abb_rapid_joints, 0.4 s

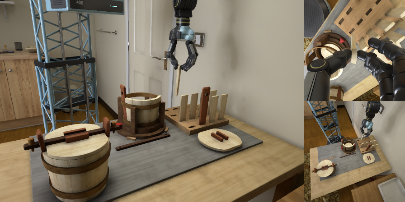R joints -41 53 -28 116 57 26 -50, 602 178 298, 0 0 -100, 95 32 0, 7, tips 0 -17 177, 30 37 178, 0 14 178, -30 36 178. Torso joints 866. Base. Camera 1130 -682 471, -59 73 -34, 77 63 3
MoveAbsJ [-41.0,52.6,-27.6,115.8,57.1,25.8,-49.8], vmax, fine, tool0;
g_MoveTo 6.8;
Set_thumb [0.0,-16.5,176.8];
Set_index [30.3,36.6,177.9];
Set_middle [0.0,13.5,177.5];
Set_ring [-30.3,36.0,178.2];
Set_torso [865.7];
Set_base [0.0,0.0,0.0];

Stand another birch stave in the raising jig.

MoveAbsJ [-31.2,46.0,-25.5,123.6,49.0,22.5,-72.3], vmax, fine, tool0;
g_MoveTo 0.0;
Set_thumb [0.0,-8.2,174.0];
Set_index [30.3,36.8,178.5];
Set_middle [0.0,1.7,172.5];
Set_ring [-30.3,36.9,177.9];
Set_base [-0.1,-0.2,0.0];
